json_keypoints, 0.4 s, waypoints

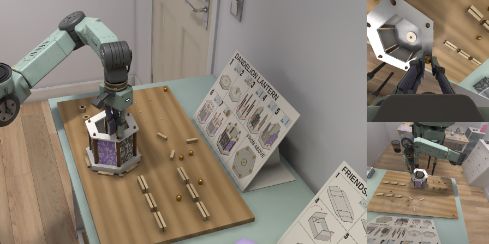R 486 -264 186, 0 0 -100, 22 -98 0, 14. Base. Camera -122 -1272 1054, 53 62 -58, 78 -62 5
{"arm": {"points": [485.5, -263.6, 306.1, 481.9, -247.1, 186.1, 489.5, -280.7, 186.2]}, "base": [0.0, 0.0, 0.000]}

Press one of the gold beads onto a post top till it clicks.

{"arm": {"points": [485.4, -263.7, 299.5, 482.6, -250.6, 179.5, 488.7, -277.5, 179.6]}}
